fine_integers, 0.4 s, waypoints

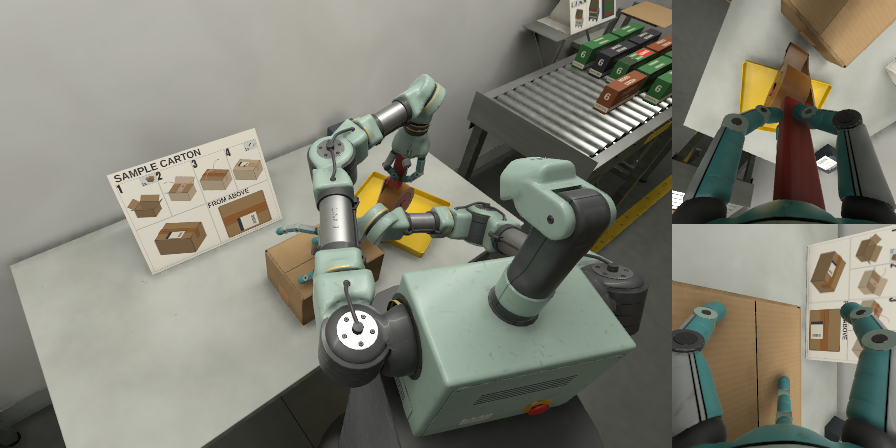R 445 231 172, 32 69 -65, 92 -8 38, 135, tips 0 -76 146, 65 38 147, -65 38 147. L 555 -58 289, 2 2 -100, -5 100 2, 14, tips 0 19 144, 8 -5 145, -14 -9 145. Base. Camera -216 334 1015, 64 -19 -74, -21 -98 6
44545,23106,17155,-17957,-19444,-11606,13473,0,-7630,14621,6486,3756,14673,-6469,3766,14679,55529,-5850,28886,-769,31214,302,1437,0,1918,14420,822,-529,14465,-1387,-914,14525,0,0,0

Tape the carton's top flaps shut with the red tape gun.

44522,22876,16272,-18144,-19320,-11439,14205,0,-8024,14622,6510,3780,14664,-8325,3485,14056,55627,-5641,28960,-766,31207,497,0,-200,-80,13328,316,-313,14162,926,1600,12216,3,20,2
